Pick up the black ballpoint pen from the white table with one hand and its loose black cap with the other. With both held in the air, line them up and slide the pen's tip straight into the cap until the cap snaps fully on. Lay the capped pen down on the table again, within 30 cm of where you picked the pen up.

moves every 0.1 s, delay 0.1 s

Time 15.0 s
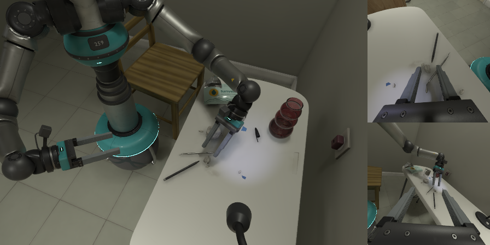C554 R454650341588524542548471417067e358646369 L524679351453575453427497568040e521643437

R544519496500506514491 L547500525504478498500
R544520497500505514500 L547500526504477498500
R543521497501505514495 L547500525505477498500
R541524497501506514500 L545501524505476497500
R540526496501506515495 L544501524505475497500
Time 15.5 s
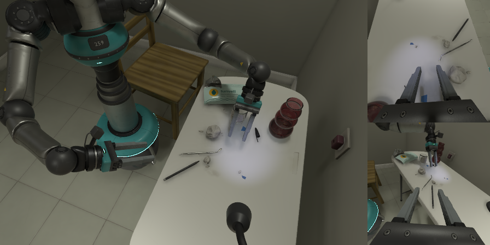C554 R478660339582546534545484412049e376642362 L549679364478581445405495531040e526641452

R539529497501506516500 L540502522505475497500e503497515
R535531497500507516496 L535502519504476498500
R527529498500506514500 L526503515504480498500
R517523498500504511500 L518502510503485498500
R510517498500503508500 L510502505502489499500
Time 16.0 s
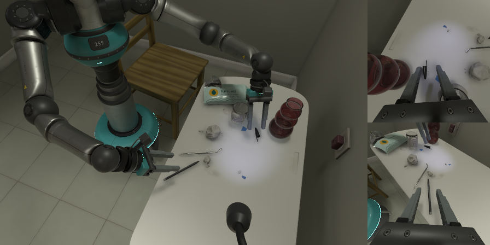C554 R495675338570566527539497408040e397637361 L568680374504586449401499490040e528639460

R506512499500503505500 L505502503502493499500
R503506500500502503500 L502501502
R501503500 L501500501500499500500
hold
hold
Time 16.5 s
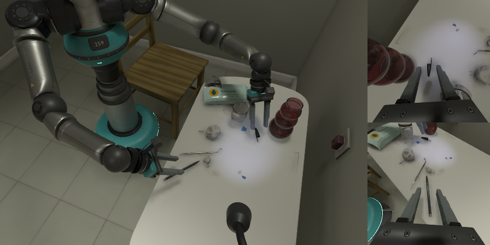C554 R498680337566571525536500407040e404635362 L570681375509586451402500481040e528639461

hold
R504505501500499500494 L501505497500500500497
R507510502500499500489 L501510495
R509517503 L501516494500500500496
R506520502500499500495 L501518496500500500493
R504518501 L501516497
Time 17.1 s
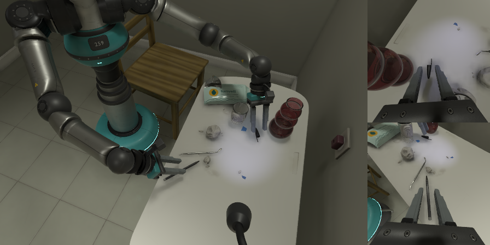C554 R500684338566571526537500407029e408636364 L570685374509586451402500481033e527640459

R502513500 L501511499
R501509500 L500507500
R500505500 L500505500
hold
hold
